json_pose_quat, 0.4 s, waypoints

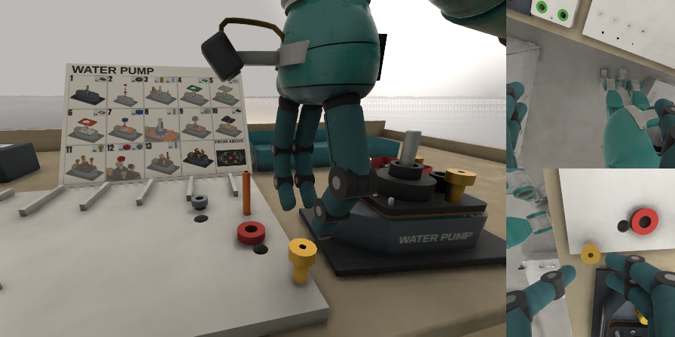R 315 -170 98, -1 -1 -100, 96 -29 -1, 29, tips 0 -24 145, 12 23 147, -12 23 147. L 344 276 397, 0 0 -100, 0 -100 0, 126, tips 0 75 145, 12 -74 147, -12 -74 147. Base. Head -29 18. Camera 190 -44 188, 83 -45 -31, -48 -88 0
{"right": {"position": [0.315, -0.170, 0.098], "rotation": [0.001, 0.804, 0.594, -0.006], "gripper": 0.029, "thumb": [0.000, -0.024, 0.145], "index": [0.012, 0.023, 0.147], "middle": [-0.012, 0.023, 0.147]}, "left": {"position": [0.344, 0.276, 0.397], "rotation": [0.000, 1.000, 0.001, -0.001], "gripper": 0.126, "thumb": [0.000, 0.075, 0.145], "index": [0.012, -0.074, 0.147], "middle": [-0.012, -0.074, 0.147]}, "base": [0.000, 0.000, 0.000], "head": [-0.499, 0.319]}

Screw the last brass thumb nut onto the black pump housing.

{"right": {"position": [0.315, -0.165, 0.090], "rotation": [0.000, 0.804, 0.594, -0.003], "thumb": [0.000, -0.023, 0.145]}, "left": {"position": [0.344, 0.275, 0.398], "rotation": [0.000, 1.000, 0.001, 0.000]}, "head": [-0.496, 0.317]}
